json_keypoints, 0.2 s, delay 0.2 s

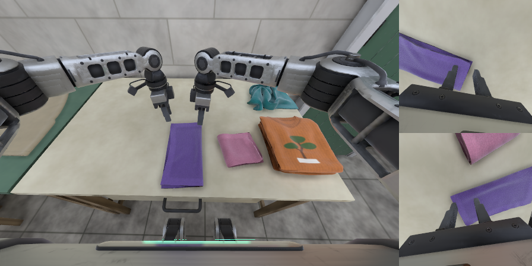R 487 -4 856, -13 9 -99, -99 8 13, 39. L 507 128 853, -11 -11 -99, 98 12 -13, 36. Base. Head 0 52. Camera 115 0 1236, 62 0 -79, 0 -100 0
{"right": {"points": [501.6, -15.1, 974.7, 515.6, -6.1, 852.2, 457.4, -1.6, 860.1]}, "left": {"points": [520.5, 141.1, 971.3, 534.5, 131.5, 849.3, 479.1, 124.7, 856.4]}, "base": [0.0, 0.0, 0.000], "head": [0.001, 0.907]}

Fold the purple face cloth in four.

{"right": {"points": [525.8, -6.8, 940.0, 538.8, 5.2, 817.7, 480.4, 4.0, 825.5]}, "left": {"points": [521.2, 126.7, 938.7, 534.1, 114.2, 816.8, 478.3, 112.2, 824.1]}}
